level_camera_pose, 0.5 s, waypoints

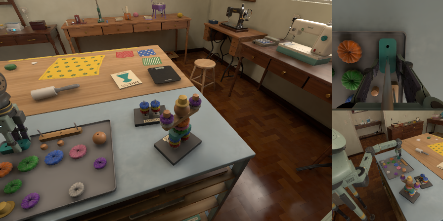R -537 460 365, -16 99 -5, -31 0 95, 40. Base. Camera 1338, 0 64 77, 100 0 0
R366615341484599495469500595040 B500500500

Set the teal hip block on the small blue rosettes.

R367600342484599495469500595031
